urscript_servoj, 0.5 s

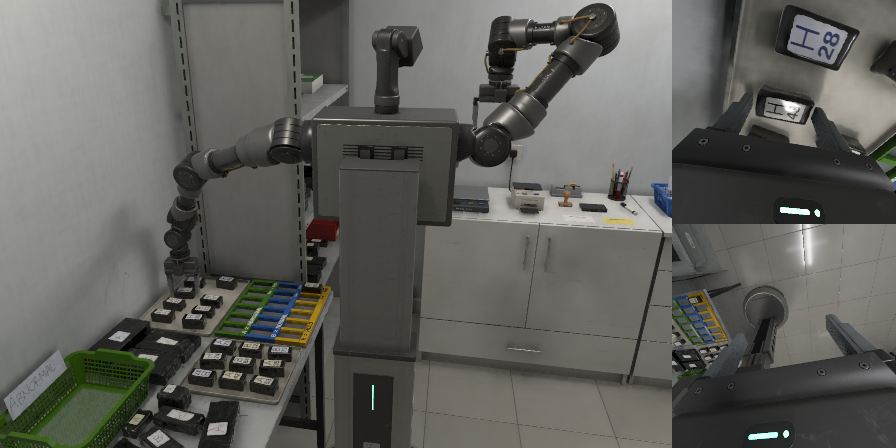R joints -16 137 55 132 -73 50 170, 339 -306 1389, 0 0 -100, 0 -100 0, 110. L joints 46 67 -119 51 -20 21 -80, 277 724 784, 0 0 -100, 11 -99 0, 82. Torso joints 905. Base. Camera -1336 -99 1729, 91 15 -37, 16 -99 -1
servoj([-0.2871, 2.3836, 0.9604, 2.3020, -1.2776, 0.8798, 2.9628]) # right
rq_move(0) # right
servoj([0.8081, 1.1615, -2.0795, 0.8903, -0.3529, 0.3649, -1.3892]) # left
rq_move(64) # left
set_torso([0.905])
set_base([0.000, 0.000, 0.0000])

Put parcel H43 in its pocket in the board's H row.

servoj([0.8323, 1.1827, -2.0825, 0.9242, -0.3694, 0.3492, -1.3985]) # left
rq_move(97) # left
set_base([0.000, 0.000, -0.0003])
